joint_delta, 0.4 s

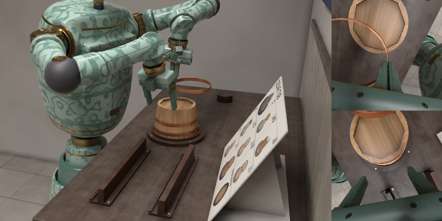R joints 98 41 -81 121 -114 95 141, 424 -86 149, 1 31 -95, 100 0 1, 85. L joints 122 27 -99 118 142 -97 47, 376 67 179, -10 -2 -100, -94 -34 10, 2. Torso joints 261. Base. Camera 1056 -1100 586, -48 80 -36, 85 52 2

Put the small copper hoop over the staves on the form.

R500500500500500500501500 L439391524466461490397498 B500500500
